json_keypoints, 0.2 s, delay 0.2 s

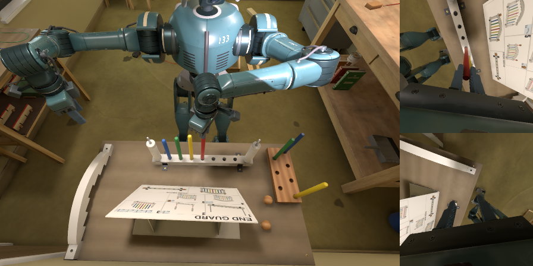R 387 -413 331, -1 0 -100, -87 -50 1, 48. L 417 -3 275, 1 0 -100, 87 -50 1, 15. Base. Camera 726 -16 807, -50 0 -87, -2 100 1
{"right": {"points": [388.1, -413.3, 450.5, 416.4, -396.2, 330.3, 357.6, -430.2, 330.8]}, "left": {"points": [415.6, -2.7, 395.1, 432.1, -11.6, 275.3, 402.0, 5.8, 274.9]}, "base": [0.0, 0.0, 0.000]}

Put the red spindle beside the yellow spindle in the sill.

{"right": {"points": [388.1, -413.3, 450.3, 416.4, -396.1, 330.1, 357.6, -430.1, 330.6]}, "left": {"points": [414.8, -2.9, 369.7, 424.9, -8.1, 249.8, 407.6, 1.9, 249.6]}, "base": [-0.1, 0.0, 0.000]}
